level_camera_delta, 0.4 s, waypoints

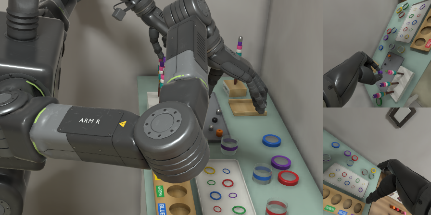R 165 529 987, 0 100 0, 100 0 7, 96, tips 15 -12 123, 21 106 124, 4 106 125, -13 107 122, -28 104 102. L 36 594 1372, 8 97 23, -93 0 36, 1, tips 15 -35 125, 16 -58 126, 7 -44 70, -10 -41 62, -22 -39 57. Base. Camera 1584, 2 48 88, 100 -4 0

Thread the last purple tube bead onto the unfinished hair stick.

R500500500 L498506494500500500499t501496499i500504499m500500501r500500500l500500500 B500500500
